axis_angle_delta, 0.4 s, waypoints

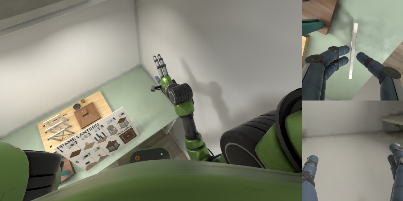R 529 -100 445, 96 25 -8, 7 2 100, 126, tips 0 -75 146, 12 74 147, -12 74 147. L 106 790 138, 1 0 -100, -75 66 0, 13, tips 0 16 146, 12 -14 147, -12 -14 147. Base. Head -8 64. Camera 93 -5 977, 43 -6 -90, -14 -99 0

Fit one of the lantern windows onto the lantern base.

right position: 0.0 -0.1 0.0; thumb: 0.0 0.0 0.0; index: 0.0 0.0 0.0; middle: 0.0 0.0 0.0
left position: -0.8 -1.0 0.1; rotation: -0.34 0.56 0.76 0.6; gripper: 1.3; thumb: 0.0 0.0 0.0; index: 0.0 0.0 0.0; middle: 0.0 0.0 0.0
base: 0.0 0.0 0.0
head: 0.0 -0.2
